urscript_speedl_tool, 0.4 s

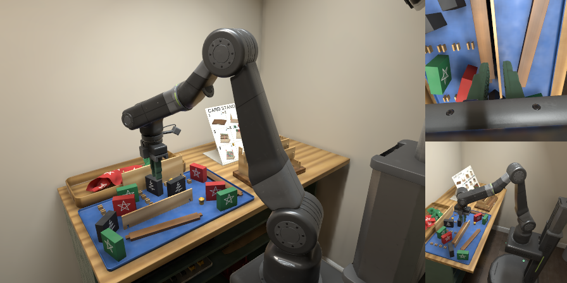R -204 450 846, 0 100 0, 60 0 -80, 18. Base. Camera 618, -1 36 93, 100 2 0

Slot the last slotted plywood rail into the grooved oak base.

speedl(in_tool([0.000, 0.001, 0.023, 0.00, 0.00, 0.00]), a=5)
rq_move(195)
set_base([0.000, 0.000, 0.000])
